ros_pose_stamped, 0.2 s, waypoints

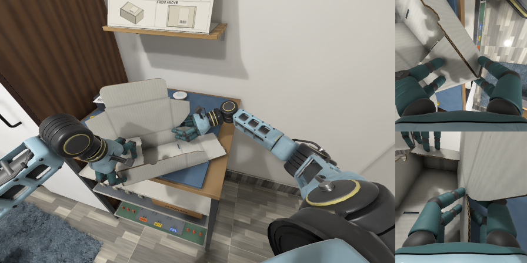R 554 -227 65, 33 90 -30, 94 -28 18, 0, tips 19 2 128, 19 14 129, -19 9 129, -19 -4 129. L 494 -19 80, 23 -28 -93, -56 74 -36, 56, tips 18 36 129, 19 -36 120, -19 -37 119, -19 32 123. Base. Head -33 43. Camera 115 -43 508, 62 -40 -68, -54 -84 0
right_pose: {position: {x: 0.5536, y: -0.2273, z: 0.0652}, orientation: {x: -0.612, y: -0.523, z: -0.517, w: 0.291}}
right_gripper: {position: 0.0000}
right_thumb: {thumb_x: 0.0186, thumb_y: 0.0017, thumb_z: 0.1277}
right_index: {index_x: 0.0186, index_y: 0.0138, index_z: 0.1292}
right_middle: {middle_x: -0.0186, middle_y: 0.0085, middle_z: 0.1293}
right_ring: {ring_x: -0.0186, ring_y: -0.0038, ring_z: 0.1294}
left_pose: {position: {x: 0.4938, y: -0.0189, z: 0.0797}, orientation: {x: -0.314, y: 0.931, z: -0.170, w: 0.067}}
left_gripper: {position: 0.0562}
left_thumb: {thumb_x: 0.0185, thumb_y: 0.0363, thumb_z: 0.1285}
left_index: {index_x: 0.0186, index_y: -0.0361, index_z: 0.1198}
left_middle: {middle_x: -0.0186, middle_y: -0.0369, middle_z: 0.1193}
left_ring: {ring_x: -0.0186, ring_y: 0.0316, ring_z: 0.1230}
base: {forward: 0.0000, left: 0.0000, turn_left: 0.000}
head: {pan: -0.575, tilt: 0.752}

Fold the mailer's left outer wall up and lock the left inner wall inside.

right_pose: {position: {x: 0.5574, y: -0.2294, z: 0.0622}, orientation: {x: -0.612, y: -0.523, z: -0.517, w: 0.291}}
right_thumb: {thumb_x: 0.0178, thumb_y: 0.0203, thumb_z: 0.1154}
right_index: {index_x: 0.0186, index_y: -0.0255, index_z: 0.1018}
right_middle: {middle_x: -0.0186, middle_y: -0.0273, middle_z: 0.0997}
right_ring: {ring_x: -0.0186, ring_y: 0.0318, ring_z: 0.0975}
left_pose: {position: {x: 0.4979, y: -0.0205, z: 0.0767}, orientation: {x: -0.313, y: 0.934, z: -0.161, w: 0.064}}
left_gripper: {position: 0.0339}
left_thumb: {thumb_x: 0.0185, thumb_y: 0.0309, thumb_z: 0.1251}
left_index: {index_x: 0.0186, index_y: -0.0248, index_z: 0.1174}
left_middle: {middle_x: -0.0186, middle_y: -0.0255, middle_z: 0.1190}
left_ring: {ring_x: -0.0186, ring_y: 0.0256, ring_z: 0.1184}
base: {forward: -0.0002, left: -0.0001, turn_left: 0.000}
head: {pan: -0.571, tilt: 0.752}
